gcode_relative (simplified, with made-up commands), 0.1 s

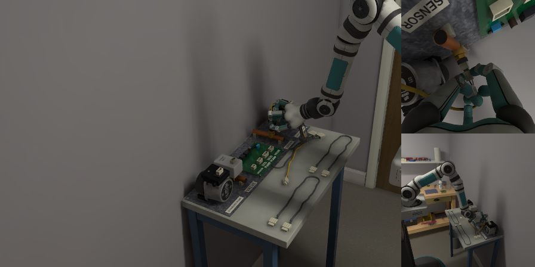R 685 -161 88, 86 1 -52, 51 15 85, 39, tips 0 28 100, 13 2 143, 16 22 108, -16 22 108, -15 -1 144. Base. Camera -16 1241 1010, 52 -68 -52, -82 -56 -9

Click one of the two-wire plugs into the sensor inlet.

G91 G1 X0.4 Y0.0 Z-0.3 A0.0 B0.0 C0.0 S38.8
M100 (little) -1.3 0.0 0.4
